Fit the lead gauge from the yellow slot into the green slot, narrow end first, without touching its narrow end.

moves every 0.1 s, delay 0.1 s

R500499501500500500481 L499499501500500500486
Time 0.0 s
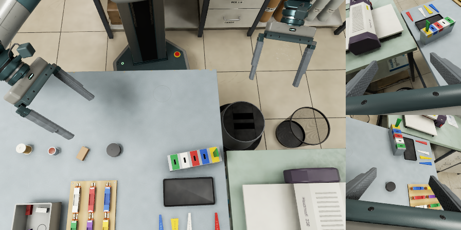C573 R437658297563568462482466408128e340671349 L582671330488566425402503519128e626673442

R505501499 L496500498500499500500
R515503496502500500466 L491501492501498500479
R529507490504500500500 L484503484502496500500
R544512485505500500484 L477505476503495500488
R554516481506500500500 L472507470504493501500
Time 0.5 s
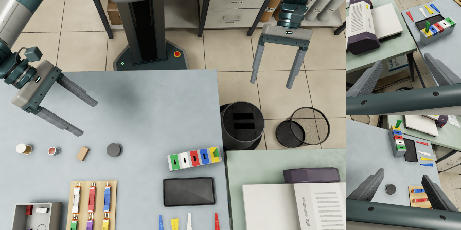C573 R443660295563569464482468407079e344671346 L579672327490567426401502516091e626673437

R558518480507500500483 L469507468504493501487
R558519481507500501500 L467507468504492501500
R558520482507500501484 L467507468504493500488
R558522482506499500500 L467508468504492500500
R557524482506500500484 L467509468504493500489
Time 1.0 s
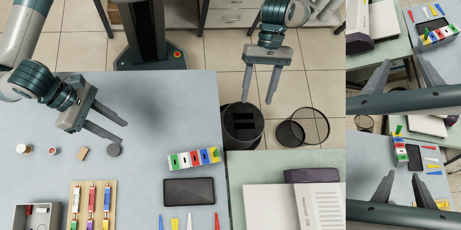C573 R467668286562573472483478404043e365674333 L566676313496571430400501506065e617680410

R556525481507500500500 L467511469504492500500e473498449
R556526482507500500483 L467511469504493500488e480486455
R556527482507500500500 L469512469504492500500e483482459
R555528482506500500490 L469512469504493501492e481482460
R554529482506500500500 L468513469504493501500e481481462
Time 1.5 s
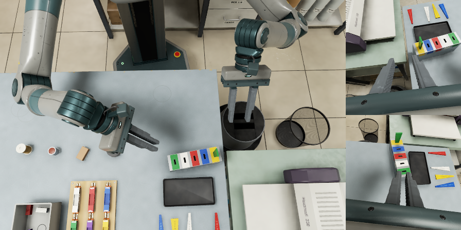C573 R491679278562576481484488402000e386676326 L553681299504575434400501494034e606678389

R553531482506500500500 L468513469503493501500e478481463
R549530483506500500500 L470513472503493500500e478482466
R543527485505500500500 L474512476503494500500e479484470
R535522488504501500500 L479509481502495500500e482487476
R526516491503501499500 L484506485502496501500
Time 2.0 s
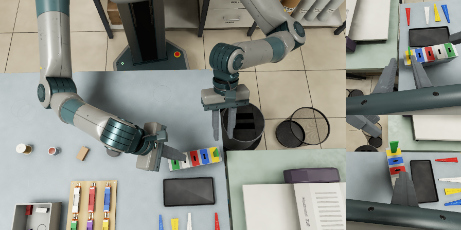C573 R512692271561578489484498401000e407676324 L541687287510579439401501484034e597670373

R516510495 L489504491
R507505498
R502502500500500500500
L498499501
hold
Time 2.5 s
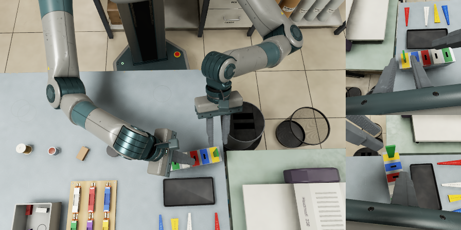C573 R518695269562578490484500401000e414676324 L538688284511580441402500482034e594669369

hold
hold
R499498501
hold
R498497502 L498498502
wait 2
L499498501
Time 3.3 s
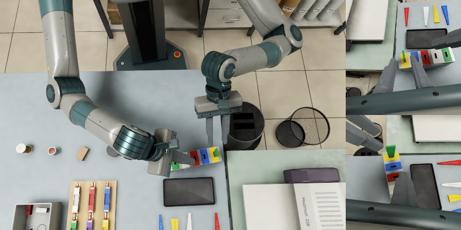C573 R517695269561578490484500401000e414676324 L538688284511580441402500482034e593669369

hold
hold
R500515500 L500504498
R500530499 L500510494
R499538499e502521510 L501519488500499500500
R499533500 L502525483
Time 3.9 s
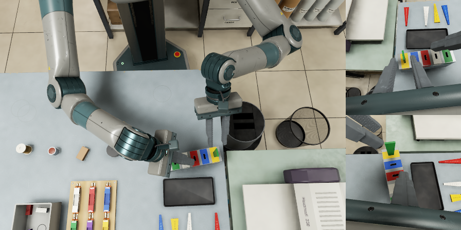C573 R517702269561578490484500401000e414680325 L538691282511580441402500482034e593670369

R499525501 L504528480
R499520501 L504528480
R499517501 L503524483
R499519501 L502519487
L501512491
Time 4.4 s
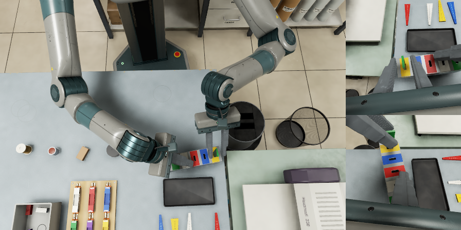C573 R517708269563577489484499401000e413684327 L539701274511580441402500481034e591674369

R499520501
hold
L500501499500500500466
hold
L500500499
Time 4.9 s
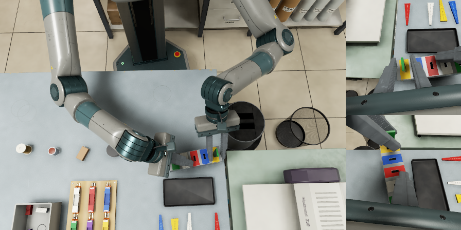C573 R517708269564576489484499401000e413684328 L540703273512580441402500481005e590675369

hold
L500500499
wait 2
L500497501499500500500
L499495503497500499500
L499495504496500499500
L499494504494500499500
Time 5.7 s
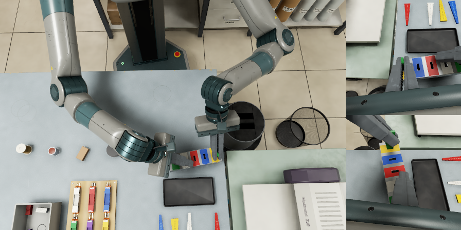C573 R517708269564576489484499401000e413684327 L540703273512579440402500481005e590675369

L499494504495500499500
L499494503
L500493500500500500500
L500492497503500501500
L500492496506500501500
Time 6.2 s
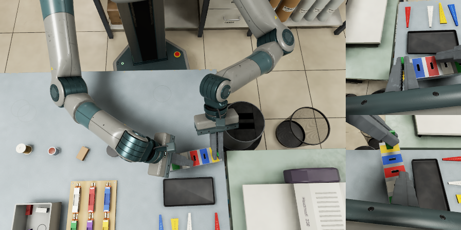C573 R517708269564576489484499401000e413684327 L540703274512577438402500481005e591676370

L501492495507500501500
L500492499503500500500
L499493502497500499500
R499520503 L499493505494500499500
L499493504493500499500
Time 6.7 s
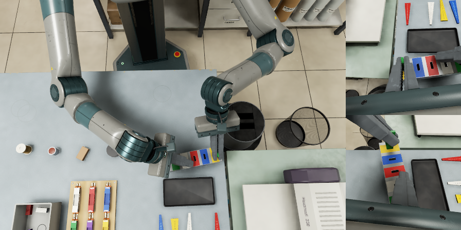C573 R517708269564576489484499401000e413684328 L540703274512579440402501481005e590675370

hold
hold
L500492500500500500500
L500491498503500501500
L500491498504500501500
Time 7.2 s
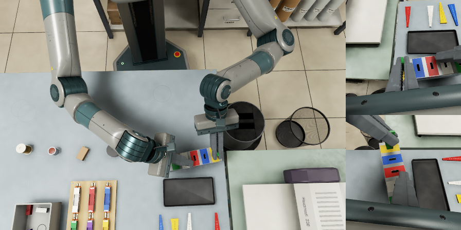C573 R517708269564576490484500401000e413684327 L540703274512577438402500481005e591676370

R499520501
hold
hold
hold
L500493499501500500500
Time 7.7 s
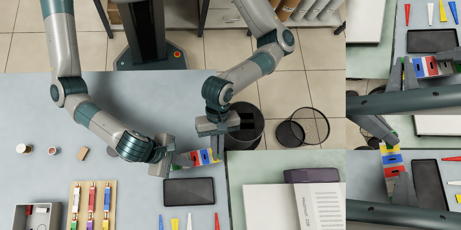C573 R518708268564576489484499401000e413684327 L540702273511580441402500481005e590675369

L500493498502500500500
L499494500500500500500
L499495504496499499500
L498495506493499499500
L498507507494500499500
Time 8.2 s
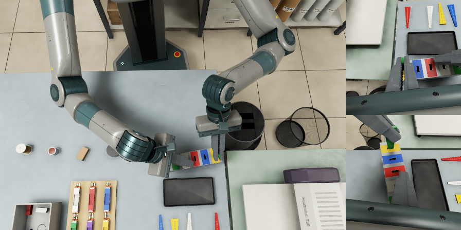C573 R518708268564576489484499401000e413684327 L540699273512579439402500481005e590673368

R499520502
L499507503
L499505500505500500500
L500504499507500501500
L500504499507500501500
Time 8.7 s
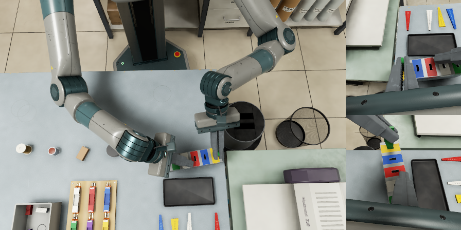C573 R518708268564576489484499401000e413684328 L540700273512576436402500481005e591675370

hold
L499503501
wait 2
R498504502 L500499500
R495489501 L500495500
R479480499 L500487500
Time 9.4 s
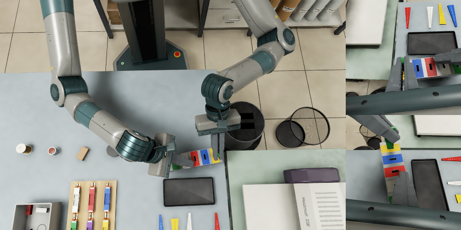C573 R518708268564576489484499401000e413684327 L540700273512579439402500481005e590674369

R460472495 L499479501501500500500
R444473493500501500500 L499474503
R436480492e458496501 L499475503500501499500
R435488490500501500500e458499504 L499475502
R437494490e460500505 L500477500
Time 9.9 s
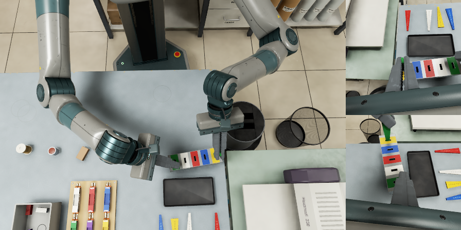C573 R502700266562578489483500401000e402680326 L540693273511580440402500482005e590670367

R446497491 L500480500
R457498494 L500484501
R474498497 L499489501
hold
hold
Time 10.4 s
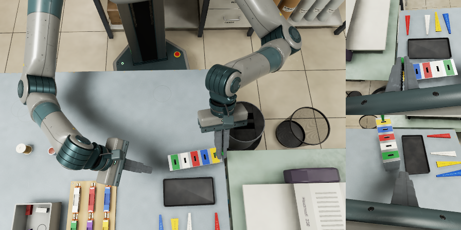C573 R481698262562578489482500402000e388680328 L540685273511580440402500482005e590666365

hold
hold
R499499501
hold
hold
L501500502
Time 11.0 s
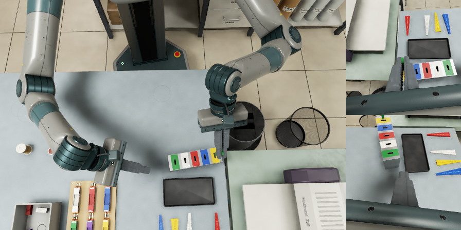C573 R480698262561578489483500402000e387680328 L540685273511580440402500482005e590665365

hold
hold
hold
hold
L491498500
L481497498
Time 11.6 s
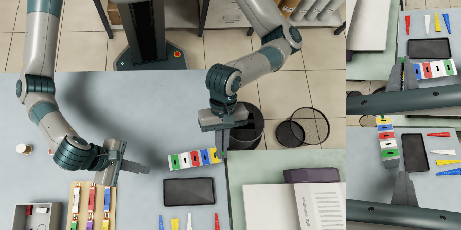C573 R481698262561578489483500402000e387680328 L540685273511580440402500482005e590665365

L466496495
L455496493e469495477
L448496492e469486475
L446498492499501500500e467484475
L446500492e466488477
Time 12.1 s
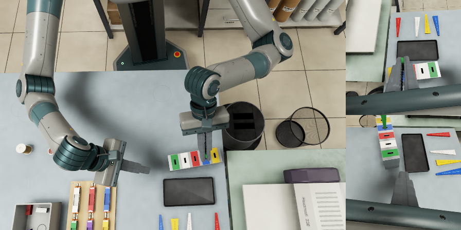C573 R480698262561578489483500402000e387680328 L525684270511580441402501482005e582664358

L447503493e462495479
L455505494e469494483
L465506495e477491487
L479504497e488490492
hold
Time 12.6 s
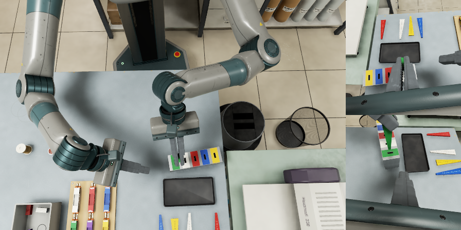C573 R480699262562578489483500402000e387680328 L506686267511579440401501483005e568659349

hold
hold
hold
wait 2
L500499502499500500500
L500499503
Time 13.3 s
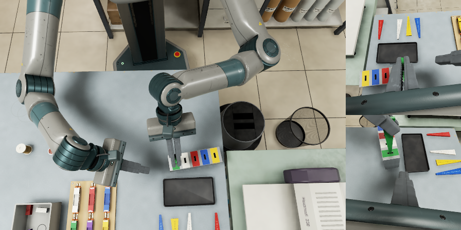C573 R480698262562578489483500402000e387680328 L504686266510579440401500483005e567657348

L500501503498500500500
L501503502
L501505502
L501506501
hold
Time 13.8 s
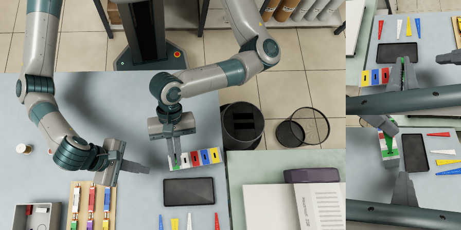C573 R480698262562578489483500402000e387680328 L504688267510578438401500483005e568659349

hold
hold
L500499502
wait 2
L500506501
L500514501
L500524501
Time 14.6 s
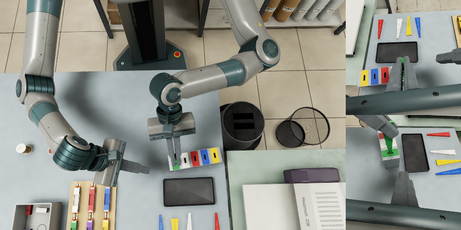C573 R480698262562578489483500402000e387680328 L504689267510578438401500483005e568659349

L500529501500499500500
L500529501
L500526501
L500521502
L500518502
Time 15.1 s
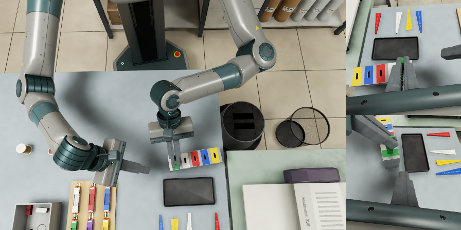C573 R480699262561578489483500402000e387680328 L504700267511578439402500482005e568665351

L500512502
L500509502
L500504501
L500500501
L500498501
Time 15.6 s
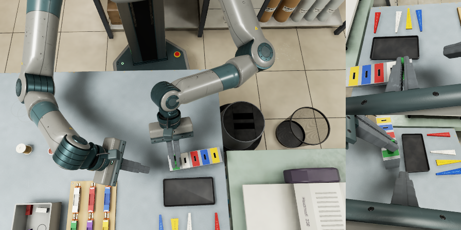C573 R480698262562578489483500402000e387680328 L504702267511577437402500482005e568667352

L500497502
hold
hold
L500497502500500500529
hold
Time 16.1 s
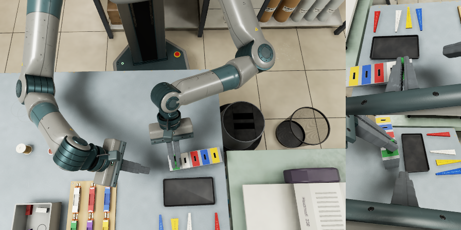C573 R480699262562578489483500402000e387680328 L504702267511578439402500483005e568667352

hold
hold
L500498501
L500492506
L499483512500500500515
L498470518
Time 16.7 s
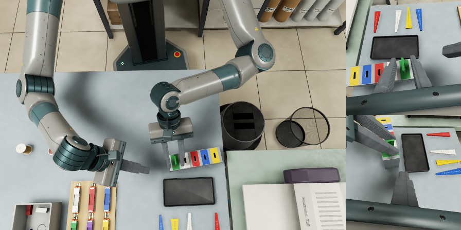C573 R480699262562578489483500402000e387680328 L504701267511578439402500483034e568666351

L497460521500500500531e506476495
L497452521e505464492
L497450519500500500515e509453492
L499455514e506456493
L499464510e503468495
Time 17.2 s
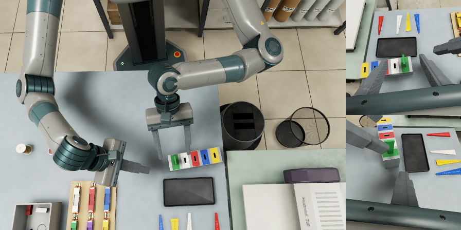C573 R480698262562578489483500402000e387680328 L503684275511578438401500483080e571652349

L500478506501500500500
hold
hold
hold
hold
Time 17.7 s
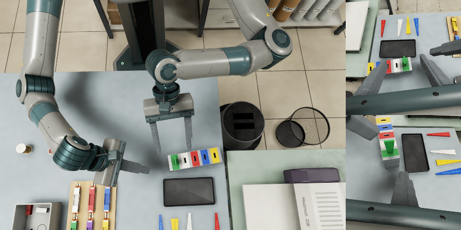C573 R480699262562578489483500402000e387680328 L503677277511578439401500483080e571647348

hold
hold
hold
hold
hold
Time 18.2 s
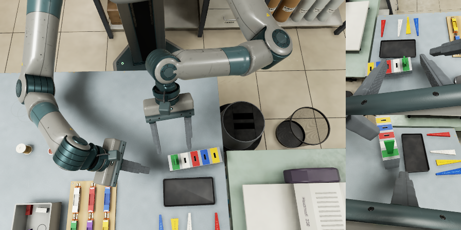C573 R480698262562578489483500402000e387680328 L503677277511578439401500483080e571647348

hold
hold
hold
hold
hold
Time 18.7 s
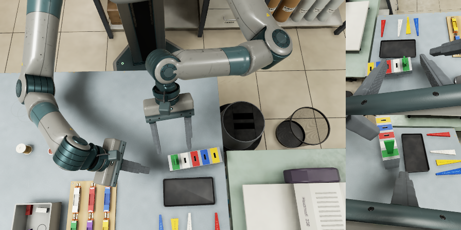C573 R480698262562578489483500402000e387680328 L503677277511578439401500483080e571647348

done
